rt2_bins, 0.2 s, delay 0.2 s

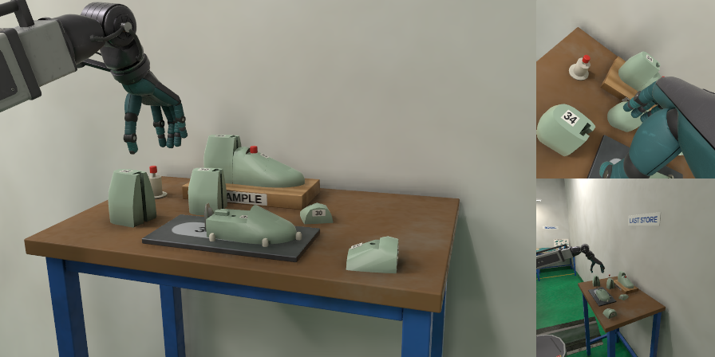R 556 -324 156, -8 3 -100, 90 -42 -9, 74, tips 15 3 122, 21 92 122, 4 92 123, -13 93 119, -28 93 103. Base. Camera -461 -603 360, 96 6 -26, 6 -100 -3

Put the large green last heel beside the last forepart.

0 134 140 118 128 130 126 53 128 128 128 128 128 128 128 128 128 128 128 128 128 128 128 128 128 128
